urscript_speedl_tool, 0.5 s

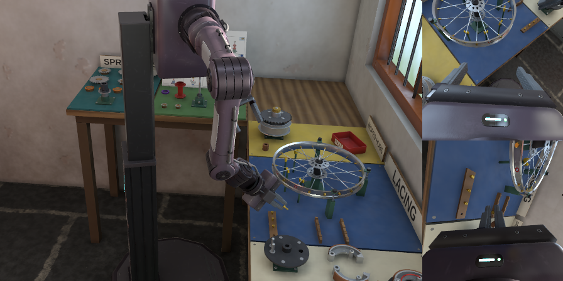R 244 857 1115, 69 68 23, 60 -72 35, 7. L 164 776 1474, 45 76 -47, -72 0 -69, 110. Base. Camera 952, 2 50 87, 100 -4 0

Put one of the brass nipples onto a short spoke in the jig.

speedl(in_tool([0.026, 0.024, 0.019, -0.29, 0.10, -1.34]), a=5) # right
rq_move(254) # right
speedl(in_tool([0.000, 0.000, 0.000, 0.00, 0.00, 0.00]), a=5) # left
rq_move(0) # left
set_base([0.000, 0.000, 0.000])
